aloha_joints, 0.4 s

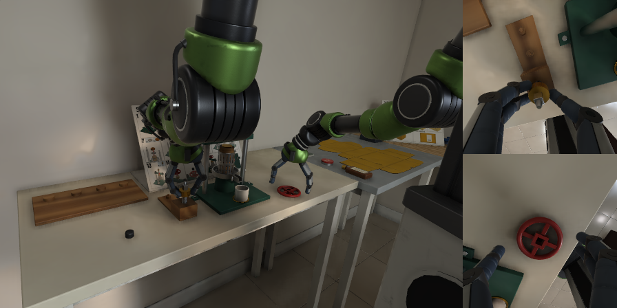R joints -3 14 62 37 -52 116, 575 -148 857, 0 0 -100, -65 -76 0, 113, tips 0 -66 146, 12 65 147, -12 65 147. L joints 12 5 80 39 -94 78, 483 233 898, -1 -1 -100, -1 -100 1, 25, tips 0 22 146, 12 -21 147, -12 -20 147. Torso joints 816. Base. Camera -207 314 1242, 91 -27 -31, -26 -96 8
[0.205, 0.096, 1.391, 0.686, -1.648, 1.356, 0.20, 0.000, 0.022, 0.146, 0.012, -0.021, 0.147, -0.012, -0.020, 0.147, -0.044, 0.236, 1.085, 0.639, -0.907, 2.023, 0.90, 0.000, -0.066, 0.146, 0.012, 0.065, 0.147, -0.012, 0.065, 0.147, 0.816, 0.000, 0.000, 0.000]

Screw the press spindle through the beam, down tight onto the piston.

[0.204, 0.088, 1.458, 0.690, -1.694, 1.394, 0.06, 0.000, 0.010, 0.142, 0.012, -0.012, 0.144, -0.012, -0.011, 0.144, -0.044, 0.236, 1.086, 0.639, -0.908, 2.023, 0.90, 0.000, -0.066, 0.145, 0.012, 0.065, 0.146, -0.012, 0.065, 0.146, 0.816, 0.000, 0.000, 0.000]
